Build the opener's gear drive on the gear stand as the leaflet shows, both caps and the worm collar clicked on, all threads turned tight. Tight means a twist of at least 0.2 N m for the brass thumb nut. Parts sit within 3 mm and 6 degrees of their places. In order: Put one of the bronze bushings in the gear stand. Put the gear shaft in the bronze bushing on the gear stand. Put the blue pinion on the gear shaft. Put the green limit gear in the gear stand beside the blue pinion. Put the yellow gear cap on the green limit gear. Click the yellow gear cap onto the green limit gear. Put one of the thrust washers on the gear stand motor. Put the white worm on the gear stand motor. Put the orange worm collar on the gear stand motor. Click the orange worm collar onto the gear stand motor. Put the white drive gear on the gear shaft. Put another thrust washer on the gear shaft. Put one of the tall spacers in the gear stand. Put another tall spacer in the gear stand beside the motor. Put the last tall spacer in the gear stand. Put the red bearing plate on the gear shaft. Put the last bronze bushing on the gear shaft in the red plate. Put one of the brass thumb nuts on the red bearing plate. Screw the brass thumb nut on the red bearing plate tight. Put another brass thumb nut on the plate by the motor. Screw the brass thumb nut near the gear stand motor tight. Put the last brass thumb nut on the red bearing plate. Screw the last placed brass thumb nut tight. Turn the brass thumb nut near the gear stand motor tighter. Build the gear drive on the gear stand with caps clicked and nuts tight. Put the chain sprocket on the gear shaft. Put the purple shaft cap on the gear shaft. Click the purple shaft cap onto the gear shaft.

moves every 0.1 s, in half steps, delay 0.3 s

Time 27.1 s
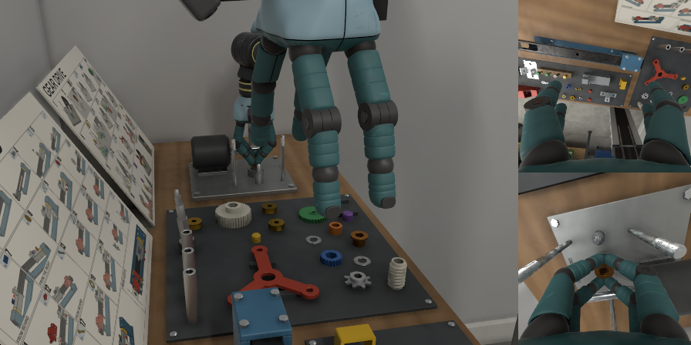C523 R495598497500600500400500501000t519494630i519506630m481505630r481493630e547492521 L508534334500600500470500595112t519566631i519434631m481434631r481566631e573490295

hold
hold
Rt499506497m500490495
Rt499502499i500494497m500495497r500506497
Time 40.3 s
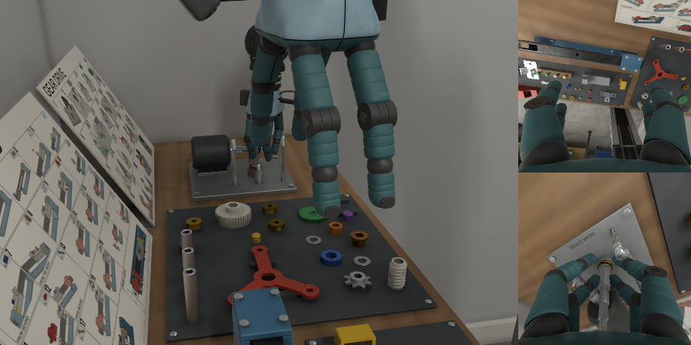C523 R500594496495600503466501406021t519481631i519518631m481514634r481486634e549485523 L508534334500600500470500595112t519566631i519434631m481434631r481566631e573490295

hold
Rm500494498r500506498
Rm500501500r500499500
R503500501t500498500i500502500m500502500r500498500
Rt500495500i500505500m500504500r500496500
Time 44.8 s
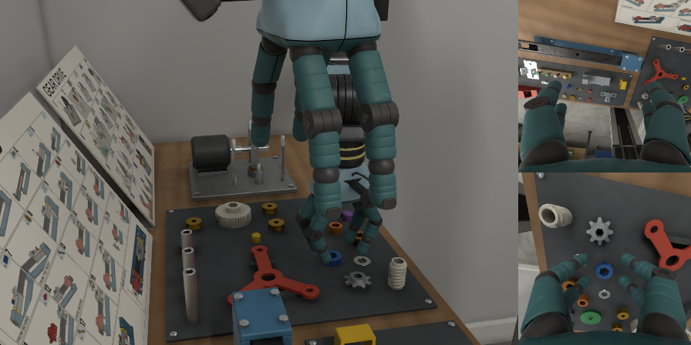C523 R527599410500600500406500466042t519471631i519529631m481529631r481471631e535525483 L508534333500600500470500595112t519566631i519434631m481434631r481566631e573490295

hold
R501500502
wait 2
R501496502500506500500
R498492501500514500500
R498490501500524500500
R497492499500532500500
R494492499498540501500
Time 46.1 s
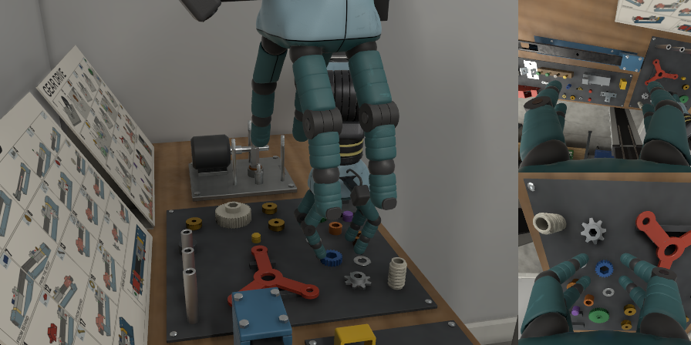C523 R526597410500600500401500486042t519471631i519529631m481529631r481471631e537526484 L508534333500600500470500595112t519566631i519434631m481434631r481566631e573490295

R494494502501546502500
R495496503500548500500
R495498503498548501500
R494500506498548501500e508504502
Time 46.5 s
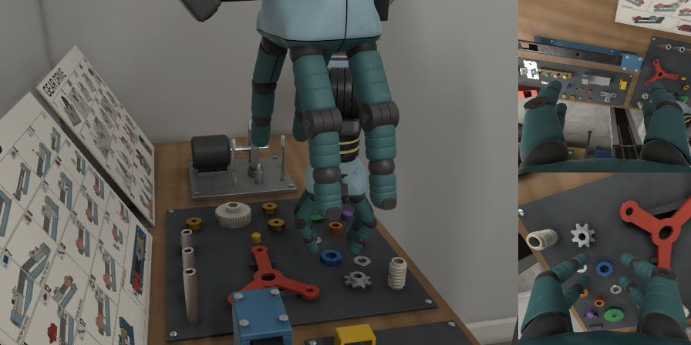C523 R524596410500600500401500513042t519471631i519529631m481529631r481471631e538528483 L508534333500600500470500595112t519566631i519434631m481434631r481566631e573490295

R494502506500546500500
R494504506500546500500
R496504505500546500500
R496504505500548500500
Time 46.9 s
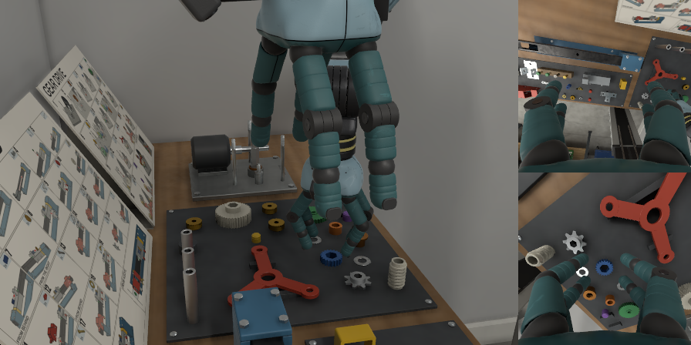C523 R523596410500600500409500540042t519471631i519529631m481529631r481471631e540529484 L508534333500600500470500595112t519566631i519434631m481434631r481566631e573490295

R496506505500546500500
R494506506501546502500
R497506507501544502500
R497504507501540502500
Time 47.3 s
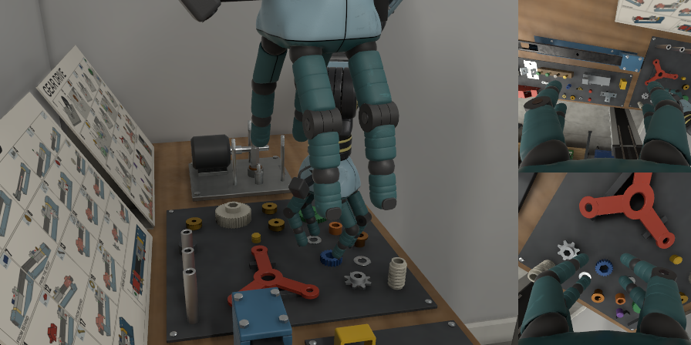C523 R522597411500600500423500564042t519471631i519529631m481529631r481471631e543530484 L508534333500600500470500595112t519566631i519434631m481434631r481566631e573490295

R499504506498534501500
R501504504498526501500
R499506503500518500500
R501504502
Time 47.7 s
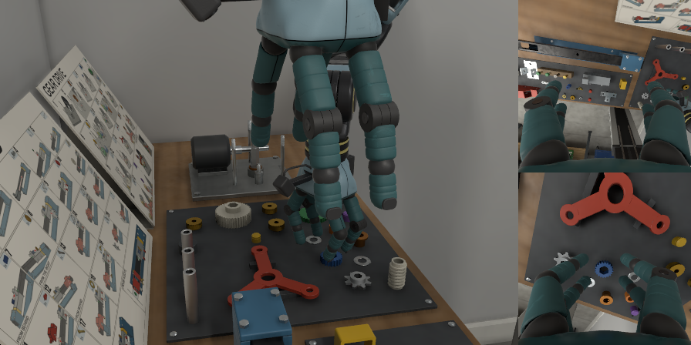C523 R521598412500600500441500581042t519471631i519529631m481529631r481471631e545532484 L508534333500600500470500595112t519566631i519434631m481434631r481566631e573490295

R501502502
hold
hold
R503516501e496500498
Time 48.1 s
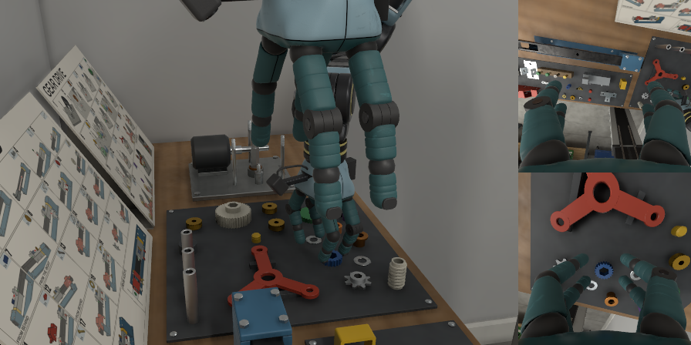C523 R521599412500600500450500586042t519471631i519529631m481529631r481471631e546532484 L508534333500600500470500595112t519566631i519434631m481434631r481566631e573490295

R504532499498502501500e500502493
R503538501
R503534501
R503522501
hold
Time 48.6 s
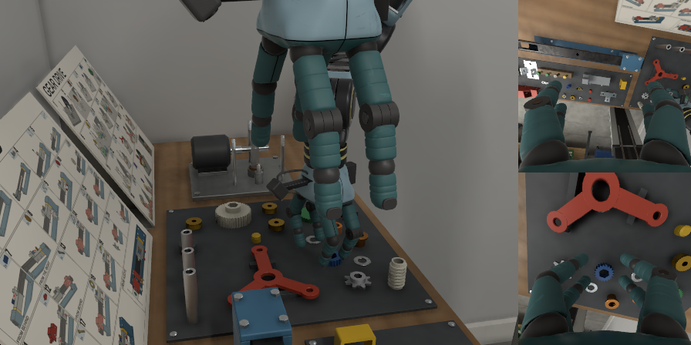C523 R521602412500600500450500587042t519471631i519529631m481529631r481471631e546533483 L508534333500600500470500595112t519566631i519434631m481434631r481566631e573490295

R503504501500500500500
hold
R501504502
Rm500499500
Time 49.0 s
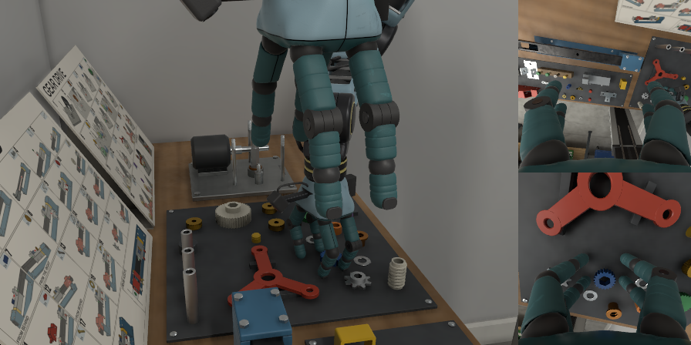C523 R521605412500600500451500587042t519471631i519529631m481530631r481471631e547533482 L508534333500600500470500595112t519566631i519434631m481434631r481566631e573490295

Rt500510500i500490500m500489500r500510500
Rt500503499i500495499m500495499r500505499
Rt500507498i500490498m500490498r500510498
Rt500507498i500490497m500488497r500511497
hold
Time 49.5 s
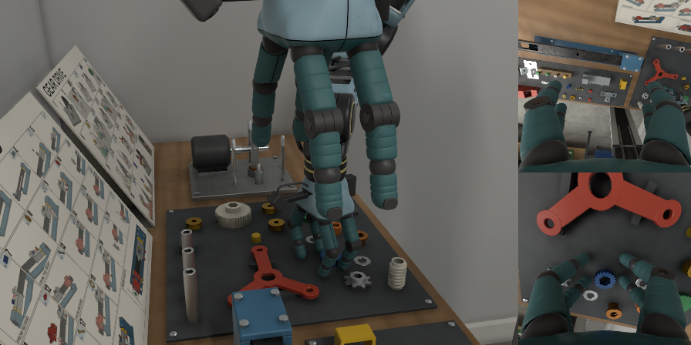C523 R521605412500600500451500587032t519476631i519524631m481526631r481476631e547533482 L508534333500600500470500595112t519566631i519434631m481434631r481566631e573490295

Ri500494499
hold
Ri500499500
hold
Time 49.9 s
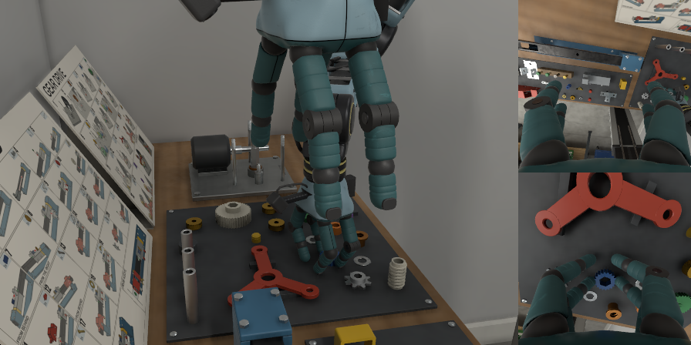C523 R521606412500600500451500587017t519482629i519515628m481523630r481479630e547533482 L508534333500600500470500595112t519566631i519434631m481434631r481566631e573490295

hold
hold
R501500502
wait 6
R503492501
R501482502500498500500
R498474511500492500500
R493470522500484500500
R490468538500474500500
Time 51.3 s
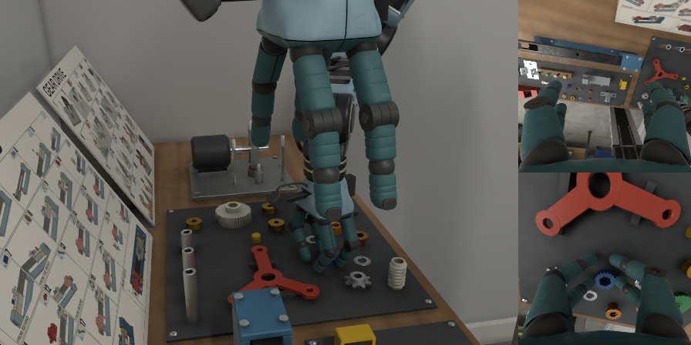C523 R521604412500600500450500587015t519483629i519514628m481522630r481479630e547533483 L508534333500600500470500595112t519566631i519434631m481434631r481566631e573490295

R486466551500464500500
R483466560500458500500
R480466564500454500500
R480468564500452500500
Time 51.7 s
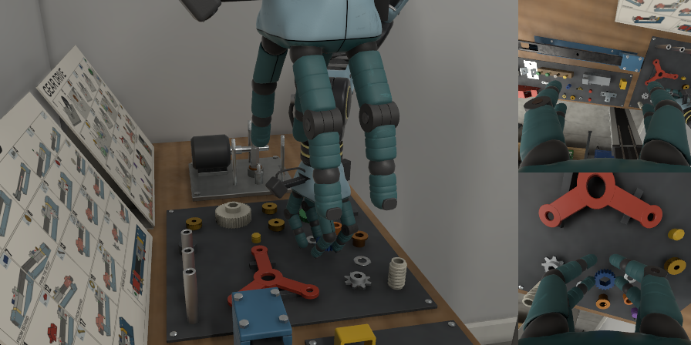C523 R519599417500600500439500580015t519483629i519514628m481522630r481479630e545529488 L508534333500600500470500595112t519566631i519434631m481434631r481566631e573490295

R482470563500450500500
R484472562502450499500
R484472559502450499500
R486474558502452499500
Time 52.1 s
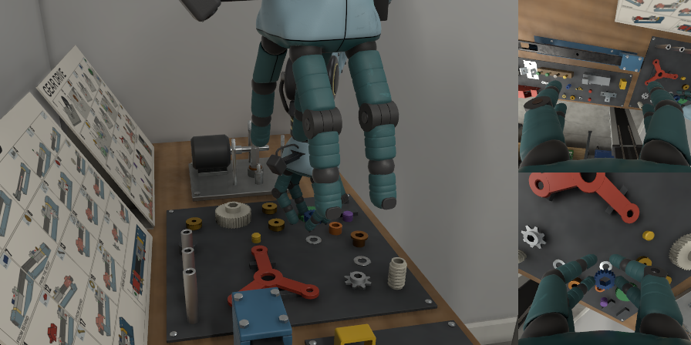C523 R516594428499600499420500560015t519483629i519514628m481522630r481479630e543522498 L508534333500600500470500595112t519566631i519434631m481434631r481566631e573490295

R487474559500452500500
R487474559500452500500
R487474559500450500500
R488474557502450499500
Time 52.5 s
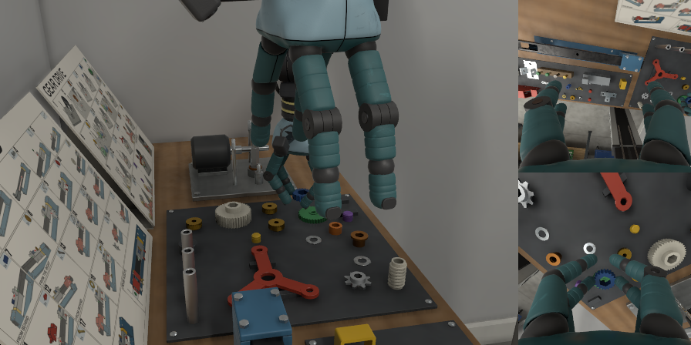C523 R513589438500600500406500535015t519483629i519514628m481522630r481479630e543514506 L508534333500600500470500595112t519566631i519434631m481434631r481566631e573490295

R488474557502450499500
R488476557500450500500
R489476558500452500500
R488476561500452500500
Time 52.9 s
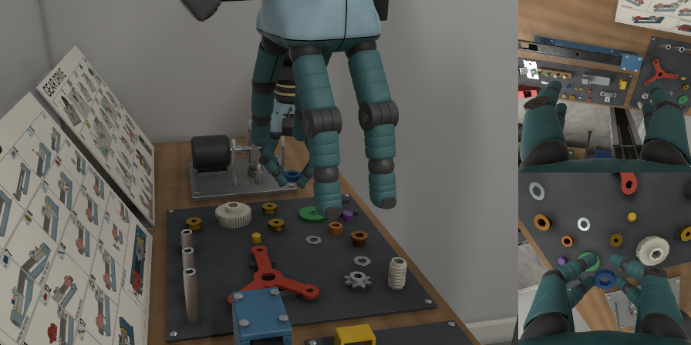C523 R511585448500600500400500506015t519483629i519514628m481522630r481479630e544505513 L508534334500600500470500595112t519566631i519434631m481434631r481566631e573490295

R488474561500452500500
R488474561500450500500
R488474561502450499500
R487474562502450499500
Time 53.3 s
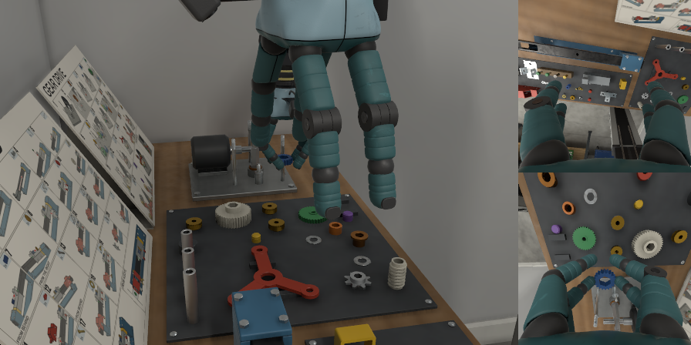C523 R509581458500600499402500478015t519483629i519514628m481522630r481479630e546496518 L508534334500600500470500595112t519566631i519434631m481434631r481566631e573490295

R486474565500450500500
R485472568500452500500
R485472568501452502500
R483472572501452502500
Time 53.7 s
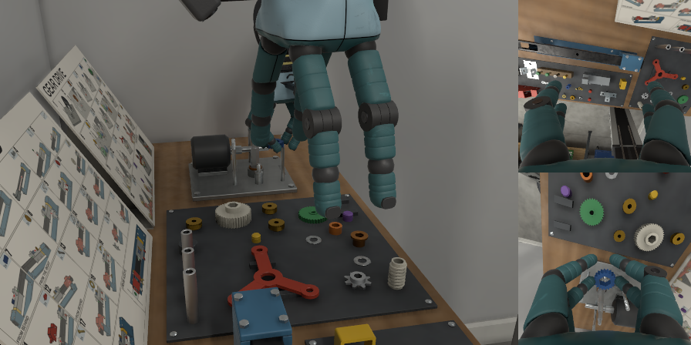C523 R506577470500600499415500447015t519483629i519514628m481522630r481479630e548486522 L508534334500600500470500595112t519566631i519434631m481434631r481566631e573490295

R482474573500450500500
R479474577500450500500
R479476577500452500500
R482488570501456502500
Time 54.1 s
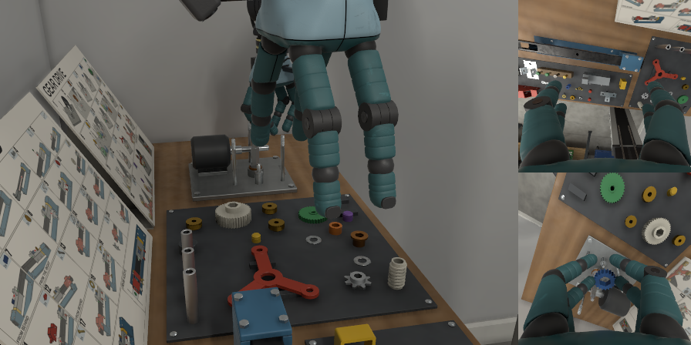C523 R503573480500600500430500428015t519483629i519514628m481522630r481479630e551477525 L508534334500600500470500595112t519566631i519434631m481434631r481566631e573490295

R486502558503464501500
R492516539502472499500
R498524518500482500500
R502520506500490500500
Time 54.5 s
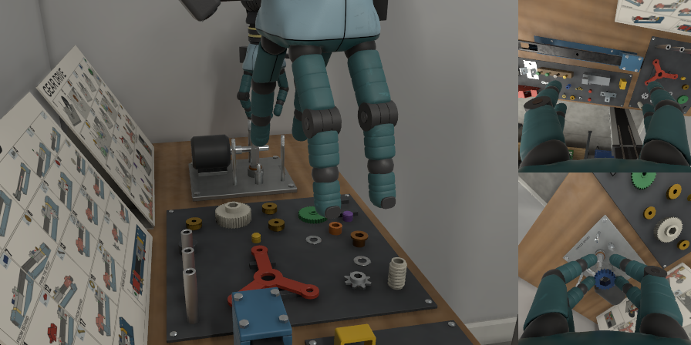C523 R500571492500600500451499413015t519483629i519514628m481522630r481479630e554471525 L508534334500600500470500595112t519566631i519434631m481434631r481566631e573490295

hold
hold
hold
hold
